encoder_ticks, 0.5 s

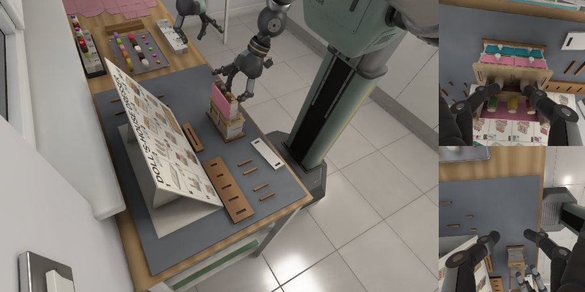R joints 132 46 -129 120 -70 21 -23, 461 -260 1004, -1 1 -100, -100 -1 1, 36, tips 0 -28 145, 23 102 130, 0 26 147, -23 102 129. L joints 117 1 -114 125 -69 -10 123, 431 -5 940, 40 1 -92, -4 100 0, 36, tips 0 28 145, 23 -103 129, 0 -26 146, -23 -102 129. Torso joints 718. Base. Camera 761 483 1471, -30 -50 -81, -89 46 5
3545,2575,580,3413,1248,2287,1784,36,0,-28,145,23,102,130,0,26,147,-23,102,129,3377,2060,753,3470,1262,1931,3451,36,0,28,145,23,-103,129,0,-26,146,-23,-102,129,718,0,0,2048

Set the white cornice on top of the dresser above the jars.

3545,2575,580,3413,1248,2286,1784,36,0,-28,145,23,102,130,0,26,147,-23,102,129,3382,2063,742,3458,1275,1933,3433,36,0,28,145,23,-103,129,0,-26,146,-23,-103,129,718,0,0,2048
